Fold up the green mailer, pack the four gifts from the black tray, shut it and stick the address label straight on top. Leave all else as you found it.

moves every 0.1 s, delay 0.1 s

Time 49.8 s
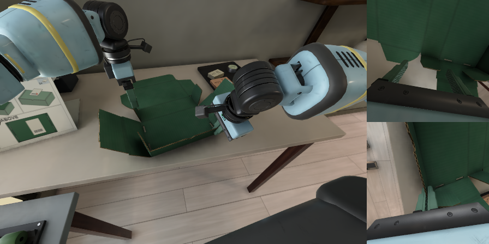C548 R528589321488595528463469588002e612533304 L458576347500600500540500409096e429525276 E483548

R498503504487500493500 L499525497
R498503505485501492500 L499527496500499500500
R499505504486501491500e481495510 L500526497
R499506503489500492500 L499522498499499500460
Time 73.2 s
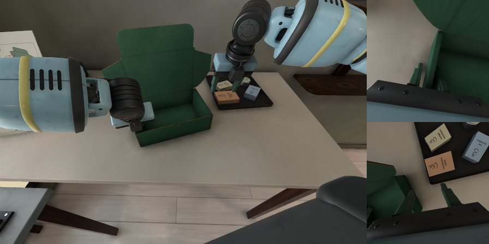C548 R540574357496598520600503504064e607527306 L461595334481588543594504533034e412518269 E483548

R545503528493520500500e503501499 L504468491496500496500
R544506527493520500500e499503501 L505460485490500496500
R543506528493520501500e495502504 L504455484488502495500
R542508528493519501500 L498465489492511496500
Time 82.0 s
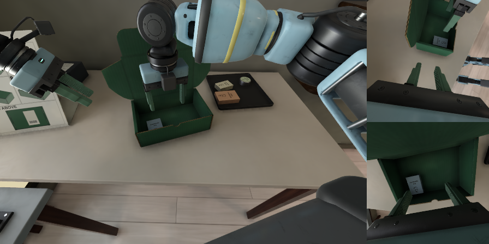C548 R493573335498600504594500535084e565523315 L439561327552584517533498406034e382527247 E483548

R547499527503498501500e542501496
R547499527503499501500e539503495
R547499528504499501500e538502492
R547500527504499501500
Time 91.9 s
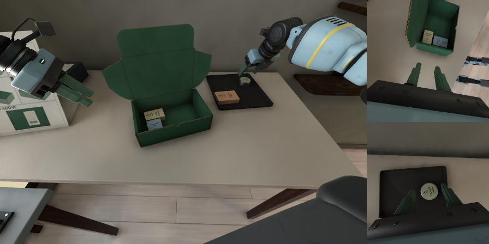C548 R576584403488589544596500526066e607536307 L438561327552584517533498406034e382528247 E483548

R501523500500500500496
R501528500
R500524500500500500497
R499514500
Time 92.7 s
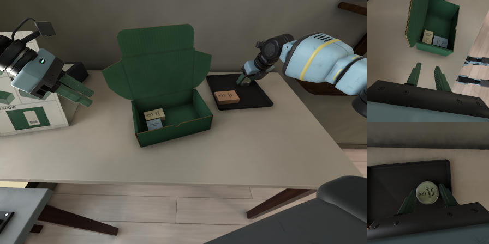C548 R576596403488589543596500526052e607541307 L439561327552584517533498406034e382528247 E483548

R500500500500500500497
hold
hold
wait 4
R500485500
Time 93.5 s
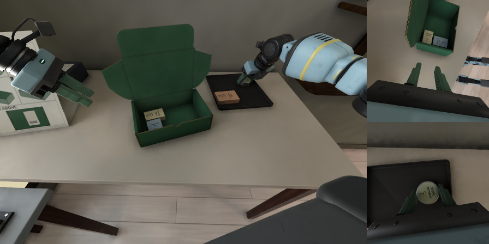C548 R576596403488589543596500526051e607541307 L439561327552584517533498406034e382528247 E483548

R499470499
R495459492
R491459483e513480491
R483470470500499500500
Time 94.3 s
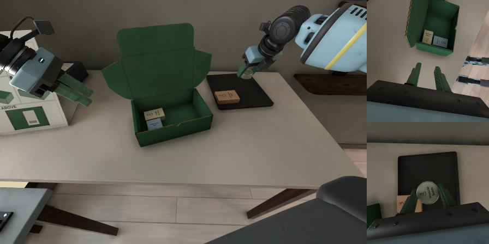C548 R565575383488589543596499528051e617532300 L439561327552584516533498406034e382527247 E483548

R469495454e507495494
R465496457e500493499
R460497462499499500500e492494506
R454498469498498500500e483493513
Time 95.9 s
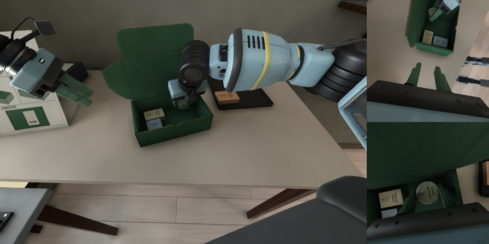C548 R502589354486591540594500533051e584533315 L439561327552584516533498406034e382527247 E483548

R501517500
R501510500
hold
hold
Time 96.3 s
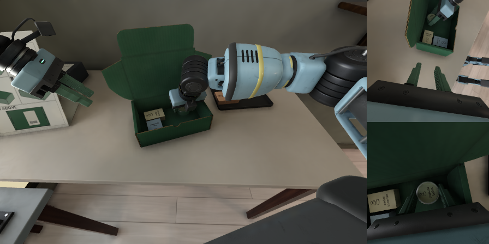C548 R502596354486591540594500534051e584537315 L438561327552584517533498406034e382528247 E483548

R500500500500500500509
hold
hold
hold
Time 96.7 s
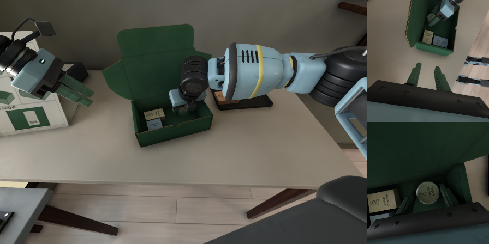C548 R502596354486591540594500534060e584537315 L438561327552584517533498406034e382528247 E483548

R500498500
R500491500
R500481500
R500470500
R501462500
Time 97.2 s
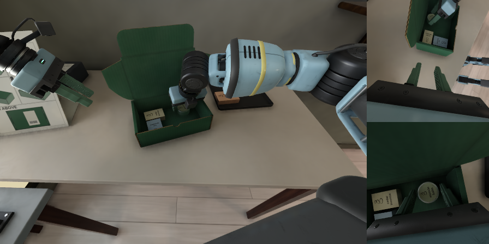C548 R502592354486591540594500534060e584535315 L438561327552584517533498406034e382528247 E483548

R508459501498501500500e505480497
R519462503495502499540e511479495
R535477505492504498540
R548492508489506497540
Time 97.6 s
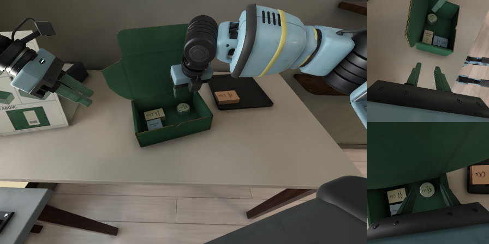C548 R506575355487592537595500532068e587527314 L439561327552584516533498406034e382527247 E483548

R554500510488506497527
R553502511488506497500e524502492
R550505515488506497500e518502493
R547508520487507497500e508503497
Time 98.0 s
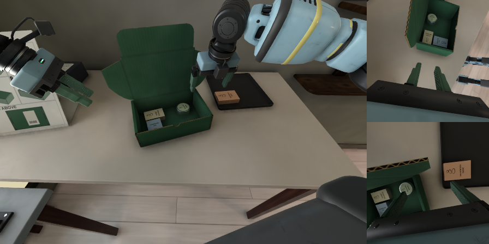C548 R527573359493597522597501524110e598527310 L439561327552584517533498406034e382527247 E483548

R544512526487507497500e499506501
R539516528489506497500e491506505
R526522521492504497500
R514525512496502498500
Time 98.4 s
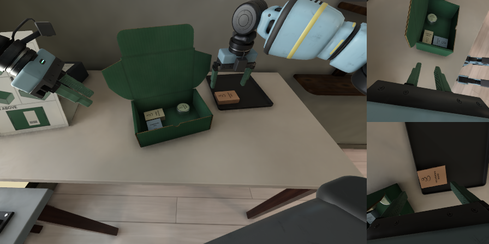C548 R546578369498600504599501514110e598529310 L438561327552584516533498406034e382528247 E483548

R506518505499501499500
hold
hold
hold
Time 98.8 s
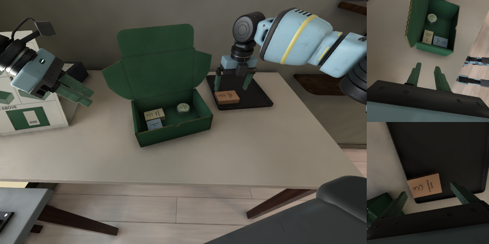C548 R550585372500600500599500512110e597532311 L438561327552584517533498406034e382527247 E483548

R499508500
R498516500500499500500
R499520499
R500518500500500500497
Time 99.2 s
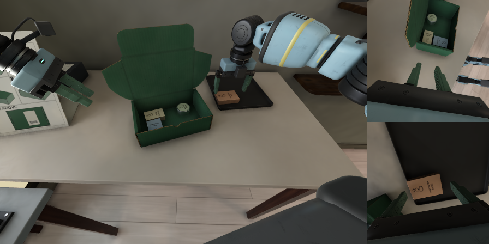C548 R550589372500600500599500513110e597534311 L439561327552584517533498406034e382527247 E483548

R504512501500500500496
R507506501500500500497
R506506501
R503509500500500500497
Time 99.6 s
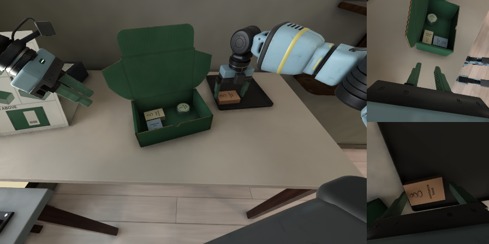C548 R551594372500600500599500513104e598537311 L439561327552584517533498406034e382527247 E483548

R501508500
R502508500500500499497
R502507500
R503507500499500498497
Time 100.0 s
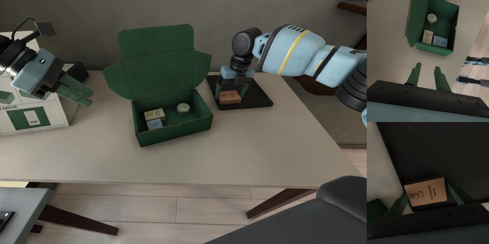C548 R551595373498600500599502513098e598537311 L439561327552584517533498406034e382528247 E483548

hold
R504506500500500497497
hold
R504506500500500497497
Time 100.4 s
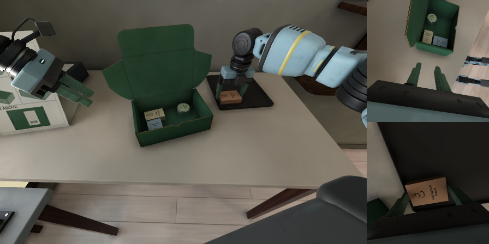C548 R551595373497600500599503513093e599538311 L439561327552584517533498406034e382528247 E483548

hold
R504506500500500497497
hold
hold
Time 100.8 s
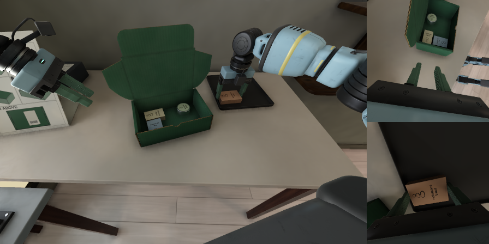C548 R551595373497600500599503513089e599538311 L439561327552584517533498406034e382528247 E483548

hold
hold
R505492500
R504476499e499486500
R497459496e498479500
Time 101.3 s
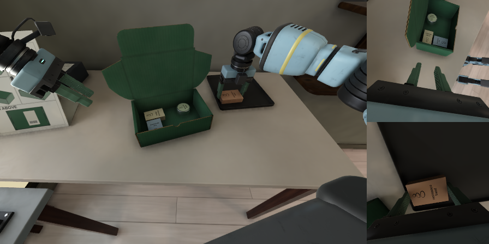C548 R552593372499600500599501513088e599537311 L439561327552584516533498406034e382527247 E483548

R489454488500499498500e497478499
R479464476500497499500e501484498
R469478466500495499500e502489497
R463490462499494499500e497494500
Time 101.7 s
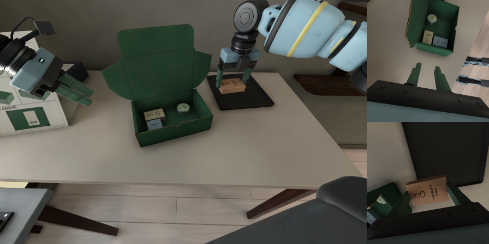C548 R546576365500600501599500516088e599528310 L439561327552584516533498406034e382527247 E483548

R458491465500494500500e489492503
R456499467499495500500
R454500470499495500500
R454503470499495500500
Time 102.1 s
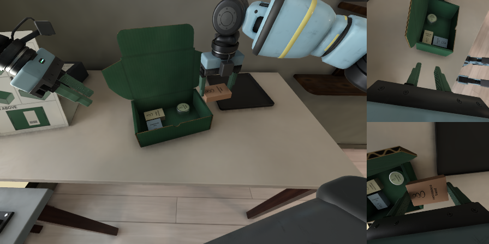C548 R527574350501600500597499524088e594526311 L439561327552584517533498406034e382527247 E483548

R453503470500494501500e472496507
R455506472500494501500
R461511475500495500500
R475526484
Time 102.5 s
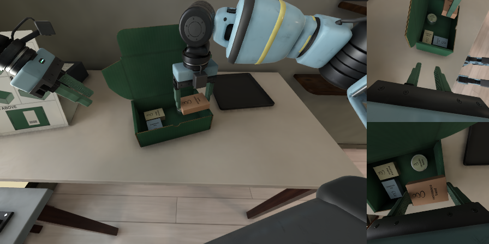C548 R508576338500600500595500532088e582525314 L439561327552584516533498406034e382527247 E483548

R490537494
R499538500
R501531501e501513501
R500524500
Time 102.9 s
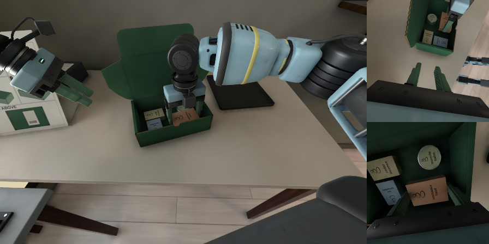C548 R503590335501600500594499533088e577532316 L439561327552584516533498406034e382527247 E483548

R500518500
R500510500
hold
hold
R501505500500500500509 L499500504
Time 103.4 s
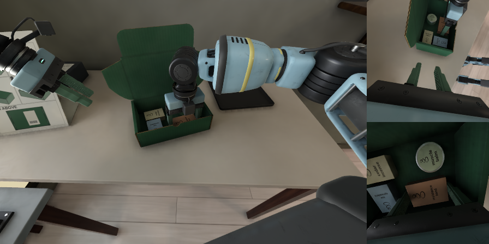C548 R503596335500600500594500534088e577535316 L439561327552584517533498406034e382527247 E483548

R501503500 L498499508500499501500
R500492500 L498498510
R500479500 L499498509
R500468500 L499498508
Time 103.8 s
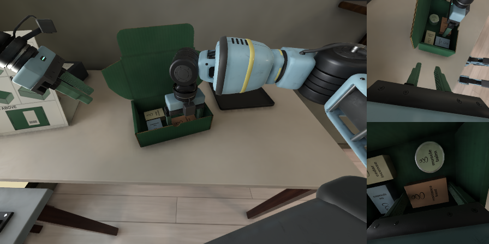C548 R504595335500600500594500534097e578535316 L438561330551584517534498406034e384527248 E483548

R501460501500499500500e501480498 L498498509
R504456504500496501500e504478497 L498498509
R510458507501492503460e511482496 L499498509501499500500
R519470515503483507460e526492494 L501499509
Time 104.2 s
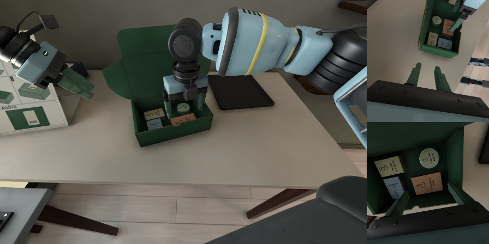C548 R504579335499600501593500536097e579527315 L437560334551584517534498406034e387527251 E483548

R527482522504474510460e537502492 L503498509
R531490525505470511460e539509491 L504499509
R531491525505470511469e536510490 L504499509
R531490524506470511500e533510489 L504499509
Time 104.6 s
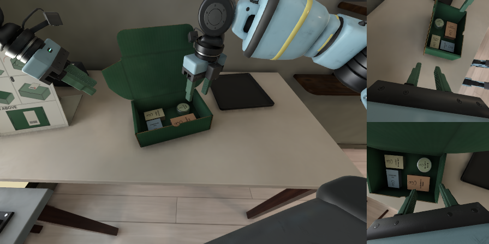C548 R514570344485599503576509565048e592527312 L438559337551584518535499406034e389526254 E483548

R531490523506470511500e527509490 L504498509
R532490524506470511500e523508490 L505498509
R531490524505470511500e515507493 L504500509
R526490524505470511500 L505500506
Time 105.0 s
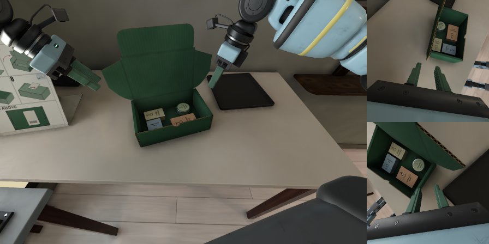C548 R528565354468595501538512592032e605531308 L440558341551584518535499406034e393526258 E483548

R520491525506470511500 L506500504501499500500
R507492527506470511500 L507501503
R495491529505472510500 L507500503500500500500
R481493522505477508500 L507500503
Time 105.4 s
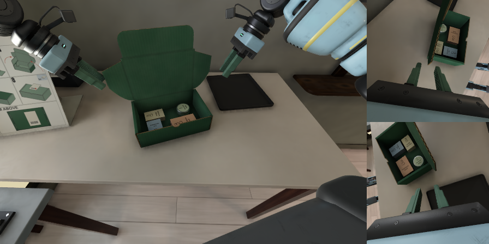C548 R536562366454588490493508599032e602534309 L442559344551584519535500406034e395526260 E483548

R471495513504482506500 L507500503
R468497502503489503500 L507499502
R469498495 L507499502
R480499494 L505500502
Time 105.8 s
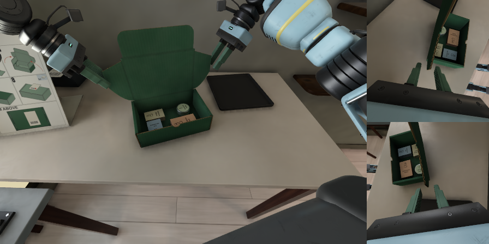C548 R526560372449584481466501594032e586533315 L445559345551584519535499406034e397526261 E483548

R492500497
L500500500
hold
hold
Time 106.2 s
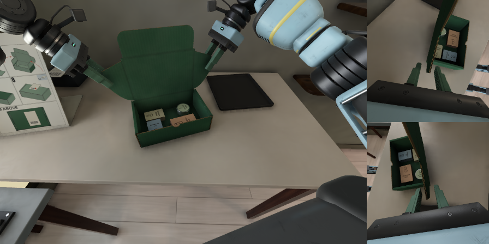C548 R521560370449584481466500594032e584533315 L447559345551584519535499406034e398526262 E483548

hold
R500500500500500500468 L500500500500500500466
hold
hold
hold
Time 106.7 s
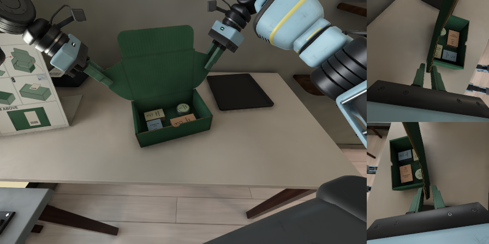C548 R521560370449584481466500594015e584533315 L447559345551584519535499406009e398526262 E483548

hold
hold
R500500498500505500500e510497499 L501500499500495500500
R501500494500516500500 L503500495500484500500e484495486
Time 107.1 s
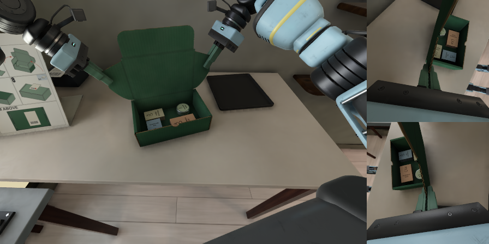C548 R521560370449584481466500594002e584533315 L447559345551584519535500406002e398526262 E483548

R502500489500525501500 L506500490500475500500e480488481
R501500487501530501500 L509500489500470500500e482482479
R500501486501533501500 L510501489501467500500
R498501486501533501500 L511501490501467500500
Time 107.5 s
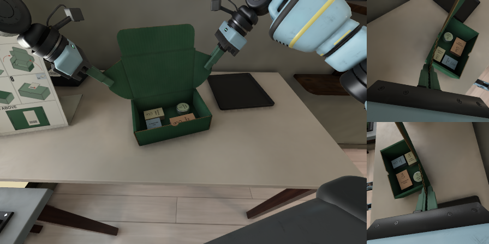C548 R522559366446584500499500600002e599533310 L449559342542584535563501422002e391521254 E483548

R497501486501532502500 L512501491501468500500
R495501486501532502500 L512501493501468500500
R494502486502532502500 L513501493501468500500e515484507
R493502487502532503500 L514502495502468500500e520489513
